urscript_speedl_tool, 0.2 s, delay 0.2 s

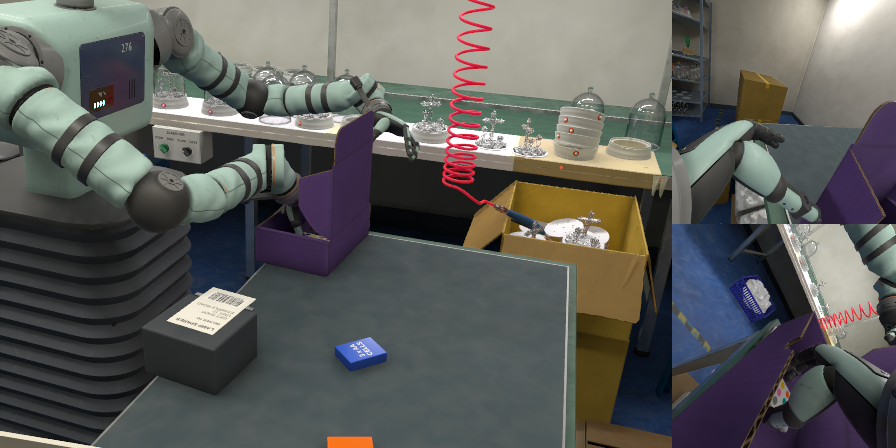R -29 572 1277, 29 95 -11, 38 -1 92, 48, tips 12 9 104, 17 71 105, 4 70 105. L 122 421 1384, -27 49 -83, -95 0 31, 81, tips 13 10 103, 18 -88 105, 3 -89 106. Base. Camera 1416, 2 39 92, 100 -4 0

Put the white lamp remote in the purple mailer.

speedl(in_tool([-0.062, -0.002, -0.187, 0.00, 0.00, 0.00]), a=5) # right
rq_move(99) # right
set_thumb([0.000, 0.000, 0.000]) # right
set_index([-0.003, -0.017, 0.000]) # right
set_middle([0.000, 0.000, 0.000]) # right
speedl(in_tool([0.000, 0.000, 0.000, 0.00, 0.00, 0.00]), a=5) # left
rq_move(0) # left
set_thumb([0.000, 0.000, 0.000]) # left
set_index([0.000, 0.000, 0.000]) # left
set_middle([0.000, 0.000, 0.000]) # left
set_base([0.000, 0.000, 0.00])
